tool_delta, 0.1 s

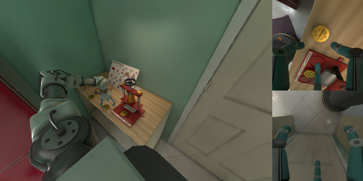R 468 402 -13, 0 100 0, -42 0 91, 142, tips 0 -82 147, 71 41 147, -71 41 147. L -250 613 554, 1 100 1, -30 0 95, 77, tips 0 46 146, 40 -23 146, -40 -23 146. Base. Head 44 39. Camera 685, 0 64 77, 100 0 0

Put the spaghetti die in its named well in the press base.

R500500500 L528528523500501501501t500500500i500500500m500500500 B500500500
